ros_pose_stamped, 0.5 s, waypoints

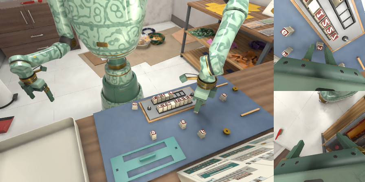R 365 -303 2, 0 0 -100, 0 100 0, 110. L 328 481 53, 0 -1 -100, -95 32 0, 35. Base. Camera 829 348 585, -70 -19 -69, -22 97 -5
right_pose: {position: {x: 0.3654, y: -0.3029, z: 0.0021}, orientation: {x: 0.000, y: -1.000, z: 0.000, w: 0.000}}
right_gripper: {position: 0.1100}
left_pose: {position: {x: 0.3278, y: 0.4811, z: 0.0531}, orientation: {x: 0.582, y: -0.813, z: 0.001, w: 0.004}}
left_gripper: {position: 0.0349}
base: {forward: 0.0000, left: 0.0000, turn_left: 0.000}

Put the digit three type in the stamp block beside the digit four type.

right_pose: {position: {x: 0.3654, y: -0.3030, z: 0.0022}, orientation: {x: 0.000, y: -1.000, z: 0.000, w: 0.000}}
left_pose: {position: {x: 0.3273, y: 0.4812, z: 0.0364}, orientation: {x: 0.582, y: -0.813, z: 0.000, w: -0.001}}
left_gripper: {position: 0.0128}
